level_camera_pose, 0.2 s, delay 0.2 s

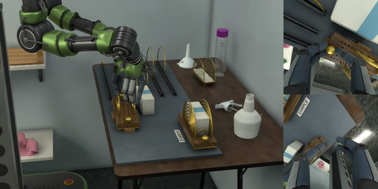R -18 700 1458, 0 100 0, -50 0 -86, 28, tips 0 -23 145, 12 22 146, -12 22 146. L -75 823 1754, -1 100 0, 53 1 -85, 19, tips 0 19 145, 12 -17 146, -12 -17 146. Base. Camera 888, 0 43 90, 100 -1 0
R495675615500600500450500414028t500500500i500500500m500500500 L481706689499600500553501415019t500500500i500500500m500500500 B500500500

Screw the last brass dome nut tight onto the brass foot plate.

Rt500499500m500501500 L481706688500600500468500405000t500484494i500511496m500511496
